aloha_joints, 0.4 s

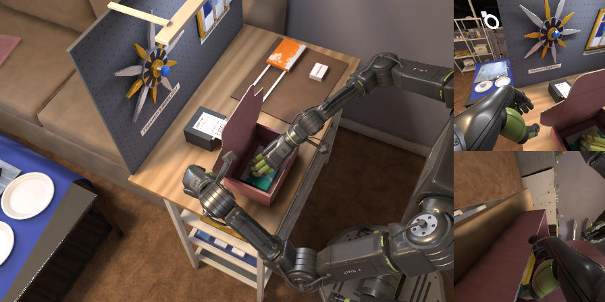R joints 63 24 -87 91 42 -34 -25, 541 44 41, 64 3 -77, -5 100 0, 71, tips 15 6 125, 21 93 127, 4 91 125, -12 88 121, -27 88 110. L joints 45 24 0 88 48 -89 23, 603 249 219, 5 -55 -84, -100 -6 -2, 30, tips 15 -24 125, 21 -70 125, 4 -69 125, -12 -70 122, -27 -72 109. Torso joints 422. Base. Camera 212 681 1222, 32 -44 -84, -86 -51 -6
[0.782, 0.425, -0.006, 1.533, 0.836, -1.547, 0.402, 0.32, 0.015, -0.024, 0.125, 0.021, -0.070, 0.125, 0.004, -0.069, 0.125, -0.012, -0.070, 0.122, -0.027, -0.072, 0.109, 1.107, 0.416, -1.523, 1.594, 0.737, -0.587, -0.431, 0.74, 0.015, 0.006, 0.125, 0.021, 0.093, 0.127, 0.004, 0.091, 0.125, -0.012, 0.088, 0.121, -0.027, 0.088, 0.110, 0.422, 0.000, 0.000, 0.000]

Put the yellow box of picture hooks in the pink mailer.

[0.779, 0.425, -0.006, 1.533, 0.836, -1.546, 0.401, 0.31, 0.015, -0.025, 0.124, 0.021, -0.069, 0.125, 0.004, -0.069, 0.125, -0.012, -0.070, 0.122, -0.027, -0.072, 0.109, 1.133, 0.425, -1.526, 1.619, 0.751, -0.605, -0.418, 0.84, 0.015, -0.001, 0.125, 0.021, 0.098, 0.127, 0.004, 0.097, 0.125, -0.012, 0.094, 0.121, -0.027, 0.094, 0.107, 0.423, 0.000, 0.000, 0.000]
